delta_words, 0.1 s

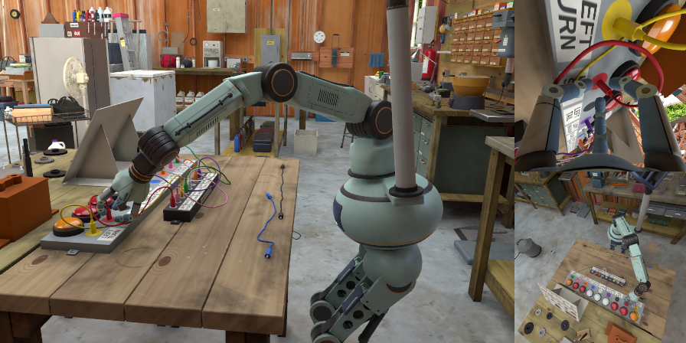R -370 415 1071, -57 76 29, -68 -64 34, 30, tips 0 -21 146, 20 12 147, -21 12 147. Base. Camera 464, 0 27 96, 100 -1 0

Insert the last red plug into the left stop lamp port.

R right 13 up 18 near 7 open 3t500492503i500500500m502500500
